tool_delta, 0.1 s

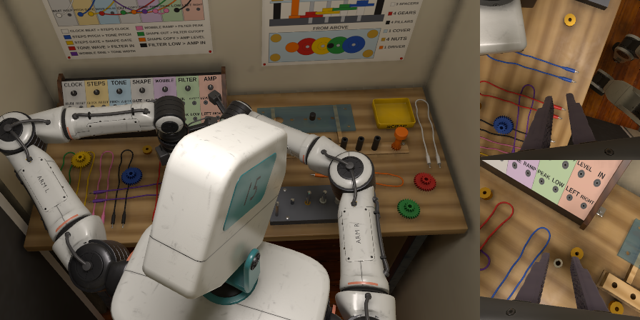R -76 1102 810, -17 92 36, 90 0 43, 36. L -165 1030 650, 0 100 0, 46 0 -89, 23. Base. Camera 1178, -2 82 57, 100 3 0

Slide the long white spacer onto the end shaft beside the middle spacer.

R494499512502501496500 L500500500 B500500500
